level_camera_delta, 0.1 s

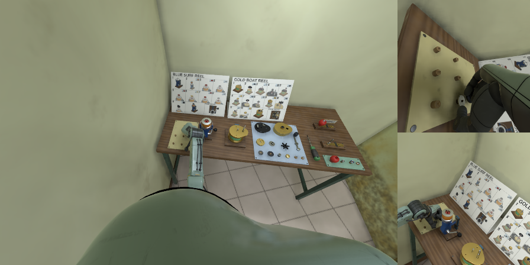R -46 866 615, 28 91 30, -68 -3 73, 16, tips 22 32 128, 23 81 131, 8 52 89, -13 48 79. Camera 884, 0 80 60, 100 0 0

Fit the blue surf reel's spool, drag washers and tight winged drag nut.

R500501500500500500501t500500500i500501500m500500500r500500500
